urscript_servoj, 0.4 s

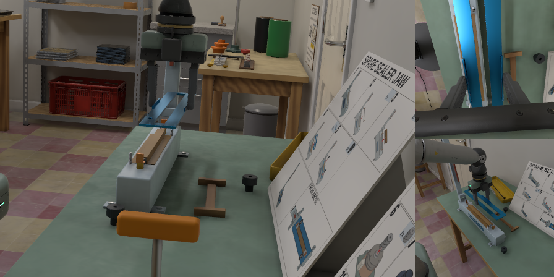R joints 8 9 14 102 -3 68 -82, 486 40 150, 1 0 -100, 100 0 1, 58. Torso joints 368. Base. Camera 624 -1092 360, -6 97 -23, 99 8 7
servoj([0.1332, 0.1591, 0.2520, 1.7857, -0.0446, 1.1907, -1.4348])
rq_move(121)
set_torso([0.368])
set_base([0.000, 0.000, 0.0000])

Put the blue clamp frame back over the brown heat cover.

servoj([0.1353, 0.1189, 0.2504, 1.9442, -0.0372, 1.0757, -1.4362])
rq_move(145)
